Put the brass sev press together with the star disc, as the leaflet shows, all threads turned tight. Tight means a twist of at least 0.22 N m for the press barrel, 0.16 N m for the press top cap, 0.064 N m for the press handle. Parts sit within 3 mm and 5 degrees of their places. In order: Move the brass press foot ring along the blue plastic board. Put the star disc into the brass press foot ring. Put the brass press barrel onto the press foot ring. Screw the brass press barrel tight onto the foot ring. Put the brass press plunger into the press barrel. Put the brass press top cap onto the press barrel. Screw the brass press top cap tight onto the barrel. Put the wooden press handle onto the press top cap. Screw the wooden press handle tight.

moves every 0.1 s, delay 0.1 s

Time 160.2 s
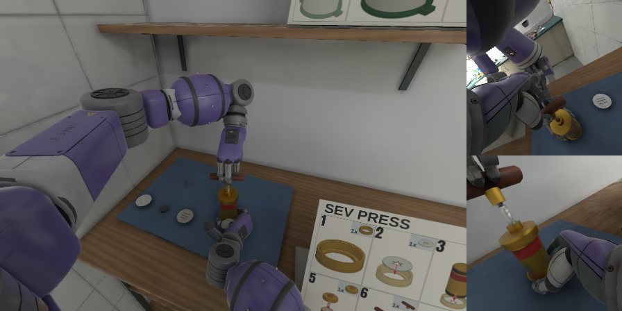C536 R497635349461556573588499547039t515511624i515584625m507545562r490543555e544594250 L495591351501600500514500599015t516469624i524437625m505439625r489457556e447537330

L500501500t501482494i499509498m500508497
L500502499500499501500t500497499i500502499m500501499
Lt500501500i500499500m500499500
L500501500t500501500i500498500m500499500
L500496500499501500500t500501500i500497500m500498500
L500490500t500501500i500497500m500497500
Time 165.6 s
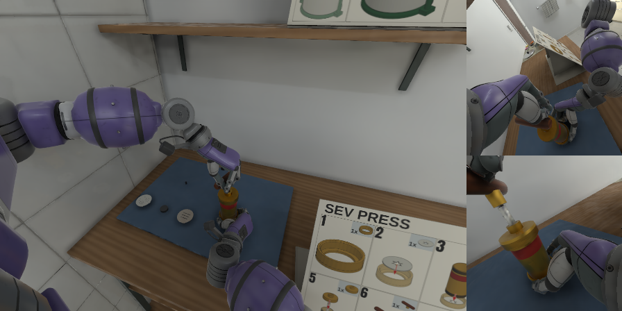C536 R497635350461556573588499547039t515511624i515584625m507545562r490543555e544594250 L492592342500600500400500509000t515454622i525448626m505452625r490457557e405534310

L498501547500487500500t499503500i499501499
L521501541500486501500m500498501r500500501e526496523
L539500527500486501500
L547499504501486500500i500501500
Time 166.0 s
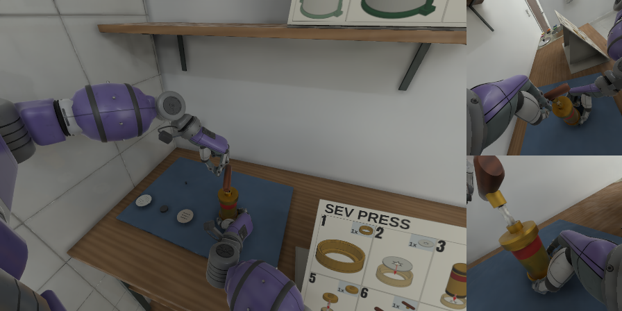C536 R497635349461556573588499547039t515511624i515584625m507545562r490543555e544594250 L489592358500600499401500489000t516455621i525449626m505452625r490458560e409534313

L545500481501486500500
L529500462501486500500
L508499453501486500500r500500501
L483500456500486499500i499504499
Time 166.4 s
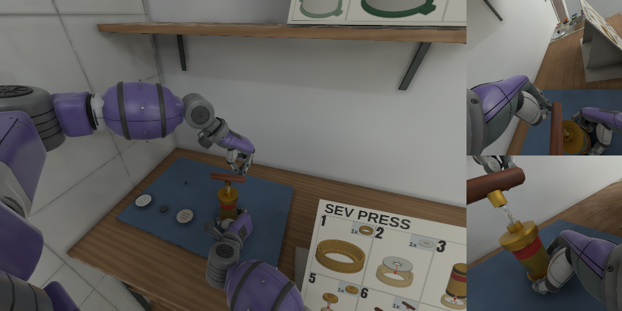C536 R497635349461556573588499547039t515511624i515584625m507545562r490543555e543594250 L505592351499600500406499466000t515456621i525449626m505452625r490458560e413532316

L465500469500486499500i499501500
L455500492499485500500
L455500514499486500500t500497499i498506498m500502499
L469501534499486501500t502485494i497509496m500508495
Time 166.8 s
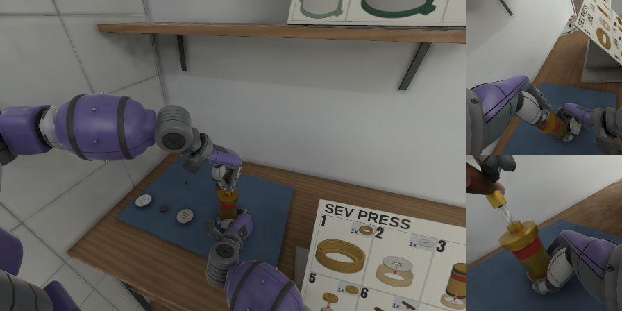C536 R497635350461556573588499547039t515511624i515584625m507545562r490543555e544594250 L491592342500600500415500447000t515457621i524449626m505450625r490458561e399534304

L487501546500486501500t503475488i496514493m499513492r500500498
L513501546500486500500t504475488r500499497e525494526
L533501534500486500500e537493534
L546499513501486501500t502478489i494510495r500499497
